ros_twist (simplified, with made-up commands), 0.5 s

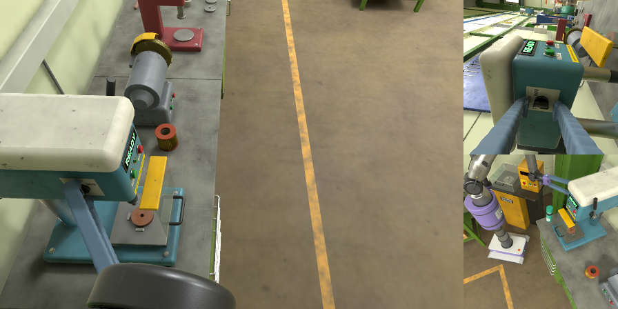R 873 79 472, 94 -35 0, 0 0 -100, 63. Camera 353 157 1179, 33 -48 -81, -82 -58 1

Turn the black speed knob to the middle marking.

twist: {linear: {x: -0.048, y: 0.028, z: -0.001}, angular: {x: 0.00, y: 0.00, z: 0.00}}
gripper: {position: 0.063}
